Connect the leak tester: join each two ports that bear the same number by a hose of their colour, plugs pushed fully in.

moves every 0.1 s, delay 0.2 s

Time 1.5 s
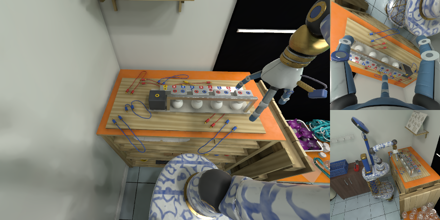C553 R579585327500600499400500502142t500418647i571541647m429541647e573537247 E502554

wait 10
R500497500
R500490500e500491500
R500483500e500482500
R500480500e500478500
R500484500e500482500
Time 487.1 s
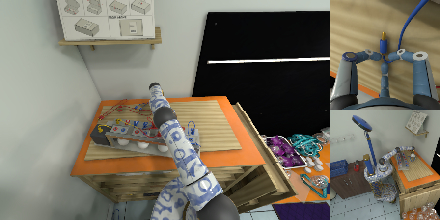C545 R505679412533594491410534525019t500483632i516509632m485509632e501600340 E497546

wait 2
Rt500502500i498499500m502499500
Rt500501500i499500500m501500500
Rt500503499i496498498m504498498
Rt500503500i496498500m503498500
Rt500501499i497499499m502499499
Rt500500501i500500501m500500501
Rt500501500i499499500m501499500
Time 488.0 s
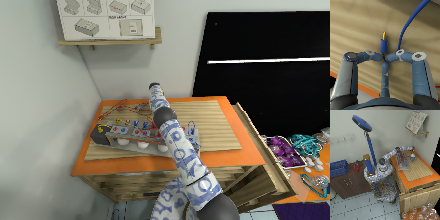C545 R505679412533594491410534525012t500486632i512507632m488507632e501600340 E497546

R500501500t500503498i495497497m505497497
Rt500501500i499500500m501500500
R500502499t500502499i497498498m503499498
Rt500500502i500500502m500501502
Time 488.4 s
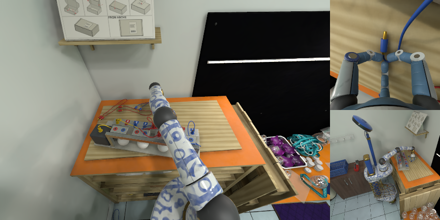C545 R505679412533594491410534525008t500487631i510506631m489505631e501601340 E497546

Rt500504501i498499501m503499501
Ri498499502
R501501500t500505500i497498501m505498500
Rt500505500i496498500m505498500
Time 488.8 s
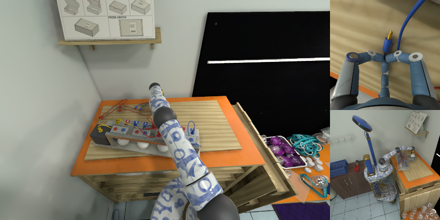C545 R505680412533594491410534525005t500490633i509505632m490505633e500600340 E497546

Rt500505500i495497500m505498500
Rt500505500i499499499m506498499
Rt500506499m507497498
R501501501t500505499m507497498
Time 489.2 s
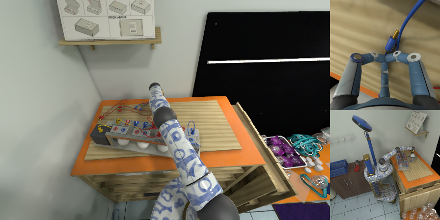C545 R505680412533594491409534525000t500494633i507504634m492503634e500600340 E497546

R501499500t500503497i495497497m505497496
R500496500t500506495i491495495m508495493
R500490500t500509493i488493492m512492489
R500485500t500509493i489493491
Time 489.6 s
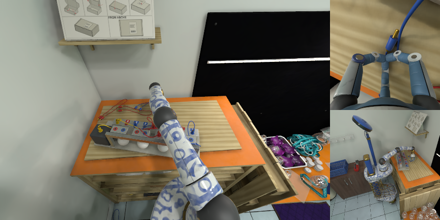C545 R505679412533594491410534525000t500495634i508505634m493505635e501600340 E497546

R500482500
R501481500
R501487499
hold
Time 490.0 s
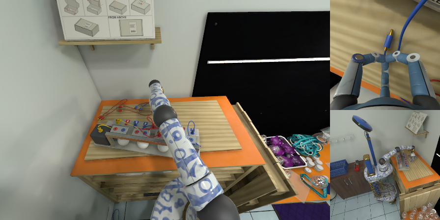C545 R505673412533594491410534525000t500495634i507504633m493504635e501596339 E497546

hold
hold
R500500500
hold
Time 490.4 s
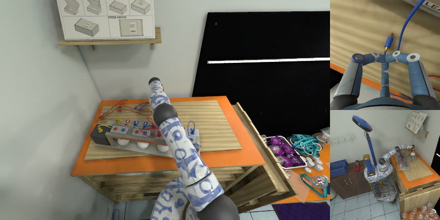C545 R505670412533594491410534525000t500495634i507504633m493504635e501595339 E497546

hold
hold
hold
hold
hold
hold
hold
hold
hold
hold
Ri489493492
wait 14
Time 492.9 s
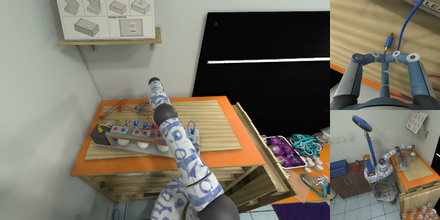C545 R505670412533594491410534525000t500495634i507504633m493504635e501595339 E497546

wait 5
R498491496506503504500
R496482490512505507500
R491469480519509511500
R488462476524512516500
R483456471526515519500
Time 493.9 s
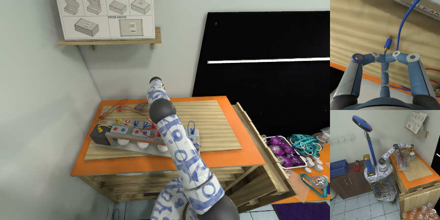C545 R502663408523597506409519537000t500495634i507504633m493504635e497576328 E497546

R478454469524517520500e509439436
R471454471519518521500e510454441
R465457474513519520500e509469451
R459461477506519517500
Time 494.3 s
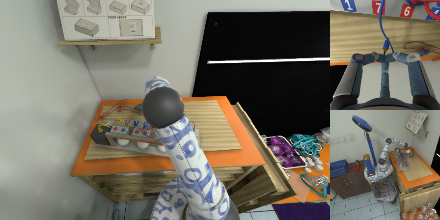C545 R492644397499593538422476558000t500495634i507504633m493504635e501548302 E497546

R454464479500518515500
R455466477496518513500
R457467471493519512500
R466467463490520508500
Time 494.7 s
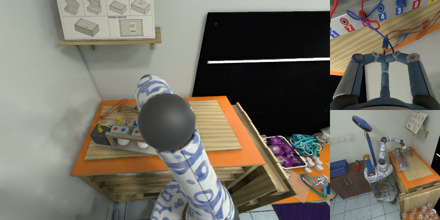C545 R473627386489590542449459576000t500495634i507504634m493504635e501542287 E497546

R478467457487520503500
R495467458485519492500e488503484
R513467464484519480500
R522486468485519473500
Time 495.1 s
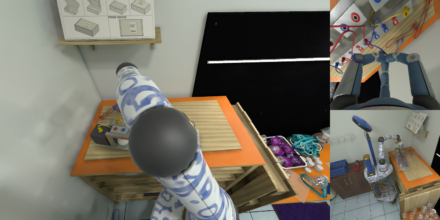C545 R463612369498596529476472593000t500495634i507504634m493504635e498541278 E497546

R525512469486520470500
R520530475489515474500
R512539485493509483500
R507532493497505492500
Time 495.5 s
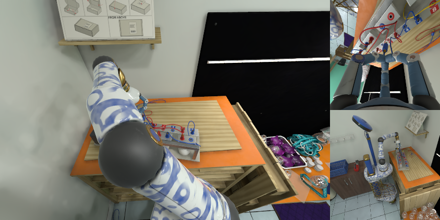C545 R474614355540591506495495600000t500495634i507504634m493504635e485550278 E497546

R504519498
R501509500
hold
hold
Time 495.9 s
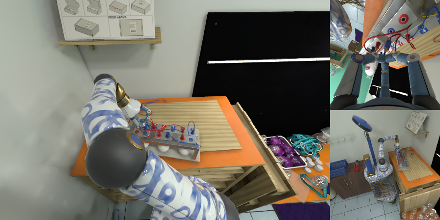C545 R476624353547588502499498600000t500495634i507504633m493504635e480554279 E497546

hold
hold
hold
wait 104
R500501499
